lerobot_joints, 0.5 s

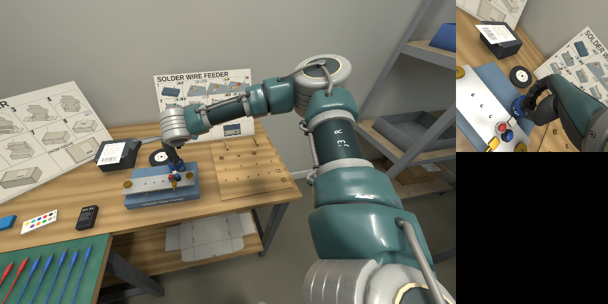R joints 107 41 -117 107 59 -59 80, 592 -105 105, 1 0 -100, 100 -2 1, 24, tips 15 26 124, 24 64 125, 6 66 125, -10 42 56, -22 42 51. Torso joints 608. Base. Head -31 44. Camera 124 -46 553, 61 -37 -70, -52 -86 0
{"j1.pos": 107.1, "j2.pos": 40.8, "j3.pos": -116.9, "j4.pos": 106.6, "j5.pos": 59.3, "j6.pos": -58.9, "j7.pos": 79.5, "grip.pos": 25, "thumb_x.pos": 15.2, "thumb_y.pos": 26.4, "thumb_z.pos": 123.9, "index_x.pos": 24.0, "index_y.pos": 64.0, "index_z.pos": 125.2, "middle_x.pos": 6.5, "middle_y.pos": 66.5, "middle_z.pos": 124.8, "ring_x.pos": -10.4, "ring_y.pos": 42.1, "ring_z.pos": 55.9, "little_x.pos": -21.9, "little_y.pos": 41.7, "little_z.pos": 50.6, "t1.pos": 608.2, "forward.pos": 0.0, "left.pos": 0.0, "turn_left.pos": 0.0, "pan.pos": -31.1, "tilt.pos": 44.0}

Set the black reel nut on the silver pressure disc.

{"j1.pos": 106.6, "j2.pos": 33.9, "j3.pos": -116.4, "j4.pos": 104.1, "j5.pos": 60.8, "j6.pos": -74.4, "j7.pos": 101.1, "grip.pos": 10, "thumb_x.pos": 17.0, "thumb_y.pos": 41.7, "thumb_z.pos": 119.8, "index_x.pos": 22.3, "index_y.pos": 55.8, "index_z.pos": 123.0, "middle_x.pos": 6.2, "middle_y.pos": 58.9, "middle_z.pos": 122.4, "ring_x.pos": -10.1, "ring_y.pos": 42.0, "ring_z.pos": 56.1, "little_x.pos": -21.5, "little_y.pos": 41.7, "little_z.pos": 50.5, "t1.pos": 608.1, "forward.pos": 0.0, "left.pos": 0.0, "turn_left.pos": 0.0, "pan.pos": -31.0, "tilt.pos": 44.0}
